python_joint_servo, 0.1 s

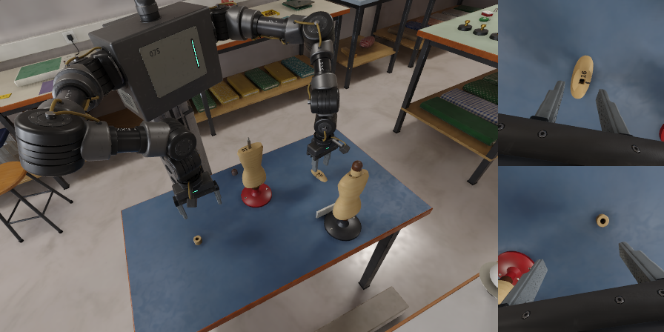R joints 101 30 -121 120 -63 -4 17, 440 -223 146, 0 0 -100, -35 -94 0, 104. L joints 91 21 -127 80 -53 7 -43, 573 237 57, 0 0 -100, -23 -97 0, 46. Torso joints 767. Base. Camera 947 -413 809, -55 44 -71, 70 70 -11
right.servo_j([1.757, 0.527, -2.117, 2.091, -1.098, -0.075, 0.288])
right.gripper.move(0.104)
left.servo_j([1.580, 0.366, -2.224, 1.389, -0.927, 0.121, -0.745])
left.gripper.move(0.046)
torso.move(0.767)
base.move(0.000, 0.000, 0.000)

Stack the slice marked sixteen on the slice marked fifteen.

right.servo_j([1.714, 0.566, -2.140, 2.096, -1.080, -0.132, 0.246])
left.servo_j([1.580, 0.366, -2.225, 1.388, -0.927, 0.122, -0.745])
